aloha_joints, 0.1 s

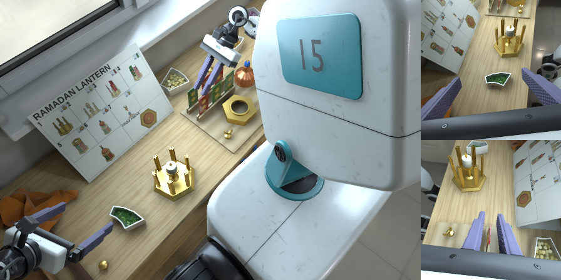R joints 57 45 -43 81 -80 90 -64, 520 -191 194, -2 65 -76, 100 3 0, 25. L joints -1 56 29 115 -80 98 -44, 384 330 243, 28 -61 -74, -91 -41 0, 128. Torso joints 385. Base. Camera 18 248 978, 37 -35 -86, -69 -72 0
[-0.018, 0.985, 0.505, 2.014, -1.389, 1.712, -0.760, 1.00, 0.989, 0.787, -0.751, 1.408, -1.389, 1.565, -1.122, 0.20, 0.385, 0.000, 0.000, 0.000]

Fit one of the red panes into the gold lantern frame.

[-0.018, 0.985, 0.504, 2.013, -1.388, 1.712, -0.760, 1.00, 0.990, 0.764, -0.769, 1.312, -1.399, 1.590, -1.241, 0.20, 0.385, 0.000, 0.000, 0.000]
